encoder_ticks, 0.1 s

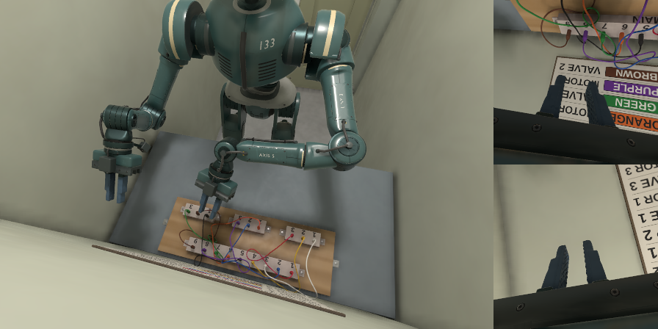R joints 37 23 -11 116 18 -93 19, 577 -254 324, 82 0 -57, 0 100 0, 22. L joints 79 18 -93 103 33 -73 79, 536 -33 207, 71 -20 -68, 27 96 0, 30. Torso joints 452. Base. Camera 672 170 906, -41 -16 -90, -24 97 -6
2472,2315,1923,3368,2258,996,2270,22,2952,2253,991,3220,2418,1222,2945,30,452,0,0,2048

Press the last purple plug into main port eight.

done
